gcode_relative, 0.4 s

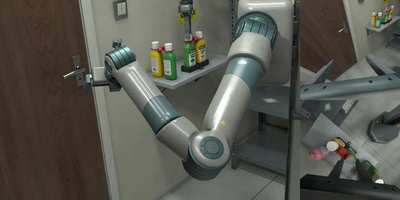R 430 -606 199, 0 0 -100, -4 100 0, 46. L 542 310 240, 48 -66 -58, -84 -52 -11, 128. Base. Camera 53 1425 682, 27 -88 -38, -96 -26 -9

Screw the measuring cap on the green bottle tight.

T1 G91 G1 X0.0 Y0.0 Z0.0 A0.0 B0.1 C0.1 S5.9
